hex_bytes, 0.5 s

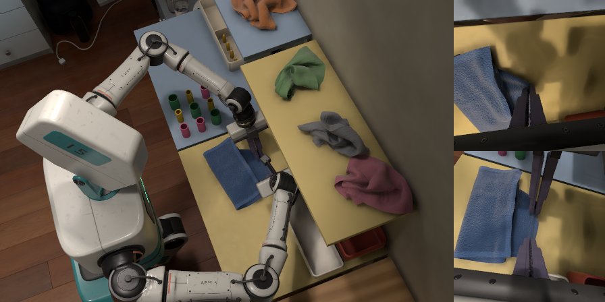R 18 1487 680, -15 86 49, 91 -8 41, 3. L -19 1487 768, 20 95 -24, 91 -9 40, 5. Base. Camera 1515, -8 88 47, 100 9 0

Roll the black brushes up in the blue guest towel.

9028C664C58680A696FFF7678D562B5498078CAFFF800800800
